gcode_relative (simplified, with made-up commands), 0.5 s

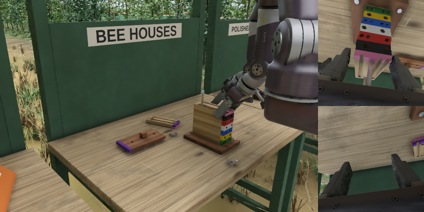R 507 -190 114, 64 1 -77, -1 100 0, 76. L 369 -22 147, 56 0 -83, 0 100 0, 76. Base. Camera -160 808 514, 69 -64 -34, -68 -73 0

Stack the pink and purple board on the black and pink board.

T1 G91 G1 X0.0 Y-0.1 Z-0.1
T2 G91 G1 X-23.0 Y8.9 Z32.1 A0.4 B-0.8 C-0.5 S76.0
